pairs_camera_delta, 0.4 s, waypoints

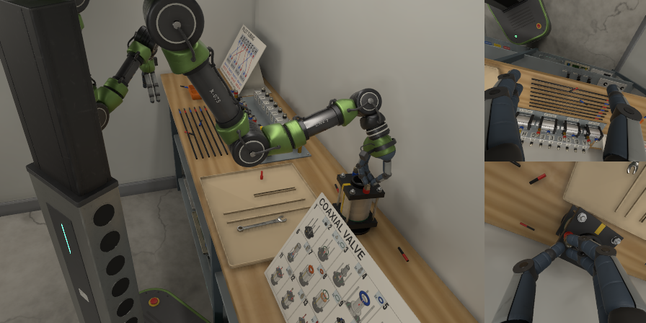R 381 53 1206, -2 83 56, -71 -41 58, 1, tips 0 -9 146, 12 11 148, -12 8 147. L -363 -275 1605, -1 83 55, -44 -50 75, 126, tips 0 75 145, 12 -74 147, -12 -74 147. Base. Camera 1780, 1 -83 -55

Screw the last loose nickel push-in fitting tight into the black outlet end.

R: position x=-3 y=-4 z=+1 rotation rx=-0.4 ry=-9.0 rz=-6.8 grip=-1 thumb thumb_x=+0 thumb_y=+0 thumb_z=+0 index index_x=+0 index_y=-4 index_z=-3 middle middle_x=+0 middle_y=+1 middle_z=+0 | L: position x=-2 y=+0 z=+1 rotation rx=-0.1 ry=+0.1 rz=-0.1 | base forward=+0 left=+0 turn_left=+0.0
